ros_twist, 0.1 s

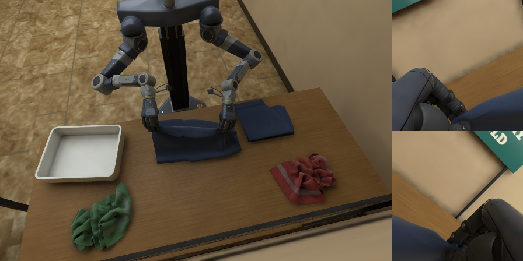R 568 -176 202, 49 -6 -87, 87 -1 49, 0, tips 16 35 125, 22 50 126, 3 49 126, -12 47 122, -28 49 109. L 615 147 143, 45 -32 -83, -87 6 -49, 0, tips 16 -33 123, 21 -48 125, 4 -47 125, -12 -47 121, -27 -49 110. Base. Camera 1128 -76 1079, -50 9 -86, 20 98 -1

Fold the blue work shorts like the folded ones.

right_twist: {linear: {x: -0.095, y: 0.000, z: -0.066}, angular: {x: -0.01, y: -0.05, z: -0.04}}
right_gripper: {position: 0.000}
right_thumb: {thumb_x: 0.000, thumb_y: 0.000, thumb_z: 0.000}
right_index: {index_x: 0.000, index_y: 0.000, index_z: 0.000}
right_middle: {middle_x: 0.000, middle_y: 0.000, middle_z: 0.000}
right_ring: {ring_x: 0.000, ring_y: 0.000, ring_z: 0.000}
right_little: {little_x: 0.000, little_y: 0.000, little_z: 0.000}
left_twist: {linear: {x: -0.049, y: -0.001, z: -0.049}, angular: {x: 0.04, y: -0.05, z: -0.15}}
left_gripper: {position: 0.000}
left_thumb: {thumb_x: 0.000, thumb_y: 0.000, thumb_z: 0.000}
left_index: {index_x: 0.000, index_y: 0.000, index_z: 0.000}
left_middle: {middle_x: 0.000, middle_y: 0.000, middle_z: 0.000}
left_ring: {ring_x: 0.000, ring_y: 0.000, ring_z: 0.000}
left_little: {little_x: 0.000, little_y: 0.000, little_z: 0.000}
cmd_vel: {linear: {x: 0.000, y: 0.000}, angular: {z: 0.00}}
